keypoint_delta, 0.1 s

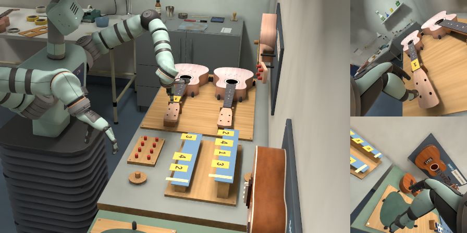R -203 647 982, 0 100 0, 90 0 -45, 81, tips 13 -10 103, 18 89 104, 3 90 105. L -3 802 1590, 11 99 5, 14 3 -99, 17, tips 12 -22 105, 13 -66 106, 5 -37 62. Base. Camera 934, 1 49 87, 100 -2 0

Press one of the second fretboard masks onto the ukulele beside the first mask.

R500500500 L489504466517495487511502473t501495499i500504499m500500500 B500500500
